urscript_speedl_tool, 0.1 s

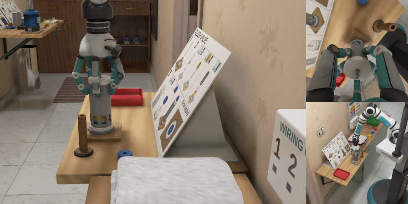R -137 284 921, 0 100 0, -94 0 34, 52, tips 0 -33 146, 32 -10 146, 20 28 146, -20 28 146, -32 -10 146. Camera 1157, 1 33 94, 100 -2 0

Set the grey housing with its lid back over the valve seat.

speedl(in_tool([-0.003, -0.003, 0.000, 0.00, 0.00, 0.09]), a=5)
rq_move(196)
set_thumb([0.000, -0.076, 0.035])
set_index([0.104, -0.027, 0.049])
set_middle([0.066, 0.093, 0.054])
set_ring([-0.064, 0.090, 0.049])
set_little([-0.105, -0.035, 0.050])
